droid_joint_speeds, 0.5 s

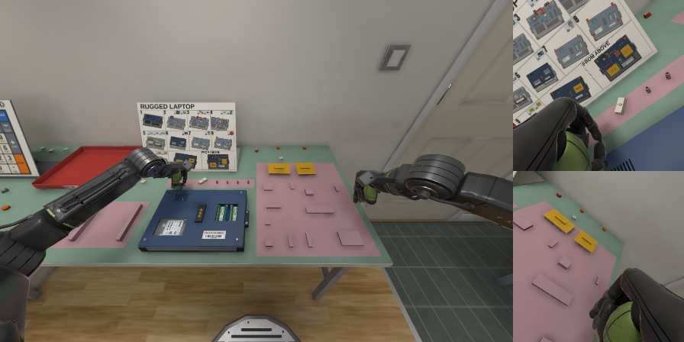R joints 86 79 -85 128 -119 69 -125, 430 -303 909, -1 0 -100, 100 -1 -1, 0, tips 21 44 80, 17 46 124, 6 43 75, -10 41 66, -23 39 59. L joints 56 52 -56 97 48 -69 40, 565 284 832, -1 0 -100, -100 0 1, 0, tips 17 -35 106, 19 -53 108, 7 -44 69, -10 -41 61, -21 -40 55. Torso joints 343. Base. Head 0 42. Camera 105 0 1319, 74 0 -67, 0 -100 0

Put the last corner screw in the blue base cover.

[0.00, 0.00, 0.00, -0.01, 0.00, 0.00, 0.00, 1.00, 0.000, 0.000, 0.000, 0.000, 0.000, 0.000, 0.000, 0.000, 0.000, 0.000, 0.000, 0.000, 0.000, 0.000, 0.000, -0.12, 0.30, 0.08, 0.10, 0.17, 0.14, -0.13, 0.99, 0.000, 0.000, 0.000, 0.000, 0.000, 0.000, 0.000, 0.000, 0.000, 0.000, 0.000, 0.000, 0.000, 0.000, 0.000, 0.000, 0.000, 0.000, 0.000, 0.00, 0.00]
